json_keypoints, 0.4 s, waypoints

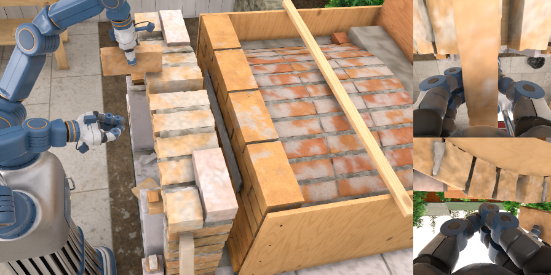R 412 -63 649, 93 24 -28, -25 97 0, 0, tips 0 -7 115, 17 4 118, -17 4 118. L 479 166 720, 16 0 -99, 1 -100 0, 30, tips 0 27 115, 15 -26 117, -15 -26 117. Camera 442 -788 1513, 20 59 -78, 97 -21 9
{"right": {"points": [300.2, -92.5, 682.2, 414.2, -72.9, 648.9, 409.2, -53.6, 648.9], "thumb": [0.0, -7.1, 115.2], "index": [17.0, 4.0, 117.7], "middle": [-17.0, 4.0, 117.7]}, "left": {"points": [459.2, 165.7, 838.2, 478.7, 140.8, 719.8, 478.4, 191.0, 719.8], "thumb": [0.0, 26.8, 115.4], "index": [15.2, -26.1, 117.4], "middle": [-15.1, -26.0, 117.4]}}

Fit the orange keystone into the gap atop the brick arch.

{"right": {"points": [299.3, -93.0, 682.6, 413.4, -73.4, 649.3, 408.3, -54.0, 649.3], "thumb": [0.0, -8.3, 116.0], "index": [15.8, 6.3, 118.7], "middle": [-15.7, 6.3, 118.7]}, "left": {"points": [467.0, 164.4, 841.8, 486.5, 147.2, 723.4, 486.2, 182.4, 723.4], "thumb": [0.0, 6.1, 103.8], "index": [15.2, -7.9, 108.2], "middle": [-15.2, -7.7, 108.2]}}
